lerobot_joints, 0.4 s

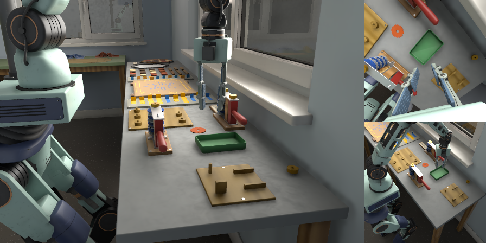R joints 19 29 18 110 -12 44 -54, 487 -33 150, -1 0 -100, 87 -50 -1, 41. Torso joints 335. Base. Camera 268 -857 384, 15 93 -33, 99 -16 -1
{"j1.pos": 18.6, "j2.pos": 28.7, "j3.pos": 17.6, "j4.pos": 109.8, "j5.pos": -11.8, "j6.pos": 43.7, "j7.pos": -54.3, "grip.pos": 30, "t1.pos": 335.0, "forward.pos": 0.0, "left.pos": 0.0, "turn_left.pos": 0.0}

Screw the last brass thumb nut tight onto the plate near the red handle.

{"j1.pos": 22.9, "j2.pos": 39.7, "j3.pos": 16.9, "j4.pos": 92.1, "j5.pos": -14.3, "j6.pos": 50.1, "j7.pos": -65.5, "grip.pos": 30, "t1.pos": 335.0, "forward.pos": 0.0, "left.pos": 0.1, "turn_left.pos": 0.0}
